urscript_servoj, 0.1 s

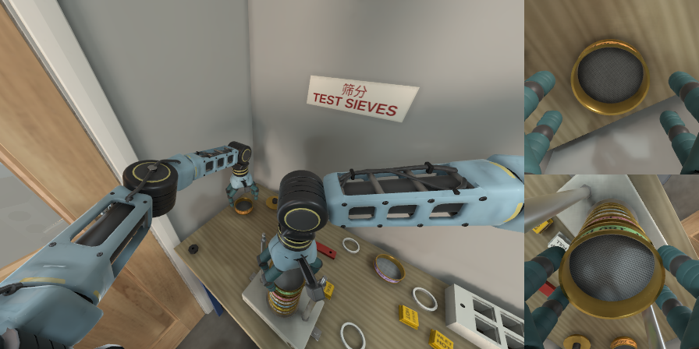R joints 114 16 -101 117 109 -77 -25, 320 13 201, 0 0 -100, -51 86 0, 68, tips 18 -42 131, 19 42 131, -19 43 131, -19 -42 131. L joints 89 21 -110 42 104 -76 -34, 627 236 72, 0 0 -100, -59 81 0, 87, tips 19 52 131, 19 -51 131, -19 -51 131, -19 51 132. Torso joints 689. Base. Camera 138 23 602, 77 20 -61, 25 -97 0
servoj([1.9981, 0.2853, -1.7638, 2.0375, 1.9094, -1.3364, -0.4353]) # right
rq_move(99) # right
set_thumb([0.018, -0.042, 0.131]) # right
set_index([0.019, 0.042, 0.131]) # right
set_middle([-0.019, 0.043, 0.131]) # right
set_ring([-0.019, -0.042, 0.131]) # right
servoj([1.5502, 0.3640, -1.9127, 0.7361, 1.8158, -1.3231, -0.5963]) # left
rq_move(57) # left
set_thumb([0.019, 0.052, 0.131]) # left
set_index([0.019, -0.051, 0.131]) # left
set_middle([-0.019, -0.051, 0.131]) # left
set_ring([-0.019, 0.051, 0.132]) # left
set_torso([0.689])
set_base([0.000, 0.000, 0.0000])

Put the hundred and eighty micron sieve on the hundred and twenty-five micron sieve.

servoj([1.9891, 0.2839, -1.7749, 2.0368, 1.8961, -1.3277, -0.4358]) # right
rq_move(133) # right
set_thumb([0.018, -0.032, 0.131]) # right
set_index([0.019, 0.026, 0.130]) # right
set_middle([-0.019, 0.024, 0.130]) # right
set_ring([-0.019, -0.025, 0.130]) # right
set_base([0.000, 0.000, 0.0001])
